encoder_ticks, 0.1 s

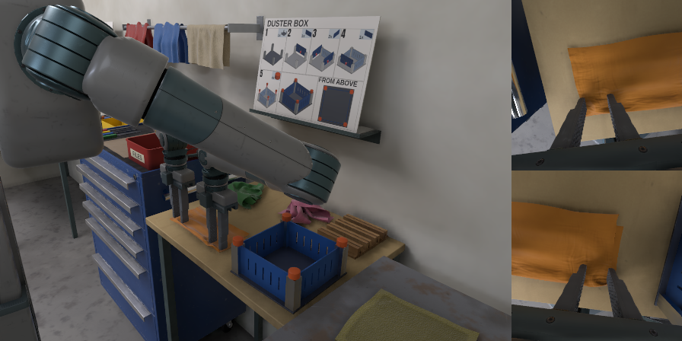R joints 59 22 -99 115 55 -85 90, 405 -35 865, 0 0 -100, 12 -99 0, 37. L joints 62 40 -106 126 -129 77 -79, 381 166 865, 1 -1 -100, 13 -99 1, 38. Torso joints 877. Base. Camera -32 -847 1428, 54 77 -36, 82 -57 1
2717,2297,919,3356,2671,1084,3074,37,2752,2504,837,3485,576,2923,1154,38,877,0,0,2048

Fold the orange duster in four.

2717,2302,918,3357,2671,1085,3071,38,2752,2509,835,3486,574,2922,1151,38,876,0,0,2048
